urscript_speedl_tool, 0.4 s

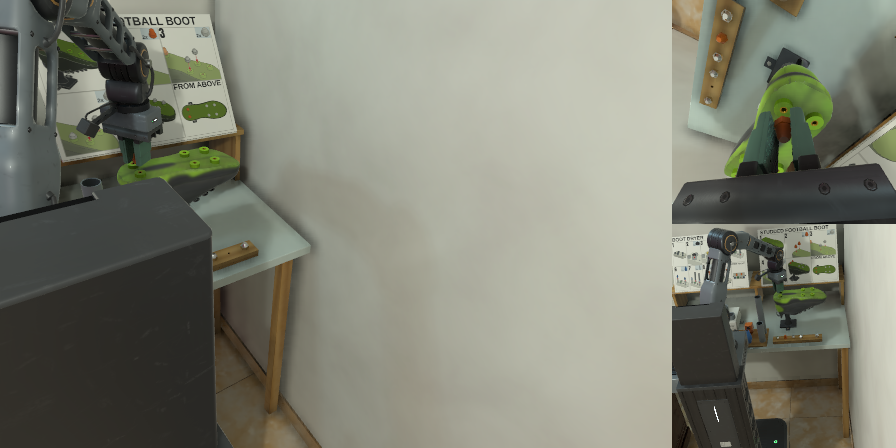R -344 453 817, 1 100 0, -98 1 22, 16. Base. Camera 689, 8 57 82, 99 -14 0

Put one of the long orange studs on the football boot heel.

speedl(in_tool([-0.004, 0.000, 0.018, 0.00, 0.00, 0.00]), a=5)
rq_move(230)
set_base([0.000, 0.000, 0.000])
